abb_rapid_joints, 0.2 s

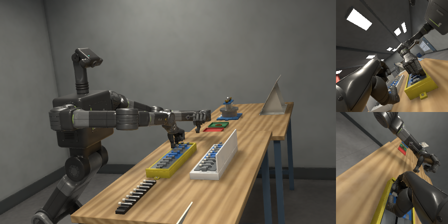R joints 91 1 -102 84 98 -36 -13, 393 207 33, 1 10 -100, -1 100 10, 7, tips 17 30 107, 18 60 108, 7 44 68, -10 41 61, -21 40 55. L joints 45 53 -34 56 152 -94 -92, 475 327 103, 7 -82 -57, -5 57 -82, 22, tips 17 -22 107, 17 -73 108, 7 -44 74, -10 -40 66, -21 -39 59. Torso joints 294. Base. Camera 1112 -1604 580, -37 91 -18, 93 36 -11
T_ROB_R: MoveAbsJ [90.6,1.0,-101.7,83.6,97.7,-36.1,-13.0], vmax, fine, tool0;
T_ROB_R: g_MoveTo 7.2;
T_ROB_R: Set_thumb [17.3,29.7,106.8];
T_ROB_R: Set_index [18.0,60.1,108.3];
T_ROB_R: Set_middle [6.8,43.8,68.0];
T_ROB_R: Set_ring [-9.9,41.0,60.7];
T_ROB_R: Set_little [-21.3,40.1,55.2];
T_ROB_L: MoveAbsJ [45.2,52.9,-33.7,56.3,151.7,-94.5,-92.3], vmax, fine, tool0;
T_ROB_L: g_MoveTo 21.7;
T_ROB_L: Set_thumb [16.8,-21.5,106.6];
T_ROB_L: Set_index [17.0,-72.6,107.9];
T_ROB_L: Set_middle [6.5,-43.9,73.9];
T_ROB_L: Set_ring [-9.7,-40.0,66.0];
T_ROB_L: Set_little [-21.5,-39.2,59.4];
Set_torso [294.5];
Set_base [0.0,0.0,0.0];

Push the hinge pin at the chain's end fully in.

T_ROB_R: MoveAbsJ [91.9,1.7,-102.4,85.1,97.9,-38.4,-10.9], vmax, fine, tool0;
T_ROB_R: g_MoveTo 9.4;
T_ROB_R: Set_thumb [17.2,29.1,106.8];
T_ROB_R: Set_index [17.6,63.7,108.2];
T_ROB_R: Set_middle [6.8,43.8,73.0];
T_ROB_R: Set_ring [-9.9,41.0,62.4];
T_ROB_R: Set_little [-21.2,40.1,57.0];
T_ROB_L: g_MoveTo 21.6;
T_ROB_L: Set_thumb [16.7,-21.6,106.7];
T_ROB_L: Set_index [17.0,-72.7,108.0];
T_ROB_L: Set_middle [6.5,-43.2,73.3];
T_ROB_L: Set_ring [-9.8,-40.1,65.5];
T_ROB_L: Set_little [-20.9,-39.5,58.6];
Set_base [-0.1,0.1,0.0];
